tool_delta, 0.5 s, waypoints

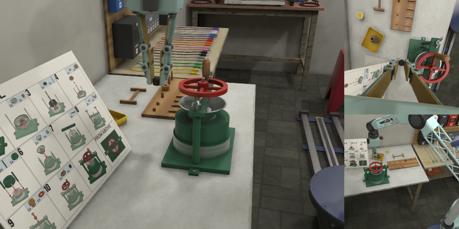R -41 316 910, -2 100 -1, 98 1 -21, 21. Camera 517, 0 43 90, 100 1 0

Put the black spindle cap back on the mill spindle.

R494598454498501500479
